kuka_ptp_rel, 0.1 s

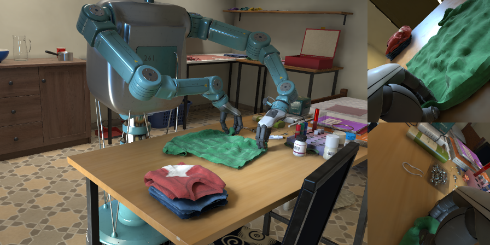R joints 58 -8 -88 78 36 -57 23, 365 201 14, -2 -4 -100, 40 92 -4, 2, tips 17 44 119, 20 59 122, 4 63 122. L joints 86 34 -116 61 -30 43 90, 550 183 18, 1 -7 -100, -13 99 -7, 0, tips 16 -44 122, 21 -59 125, 4 -54 123. Torso joints 278. Base. Camera 1246 -840 440, -71 64 -28, 66 75 4

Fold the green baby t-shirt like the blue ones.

R: PTP_REL {A1 -0.05, A2 0.15, A3 -0.01, A4 0.13, A5 -0.04, A6 0.02, A7 0.00}
R: GRIP(0.0)
R: SET_thumb({thumb_x -0.2, thumb_y -1.5, thumb_z 1.0})
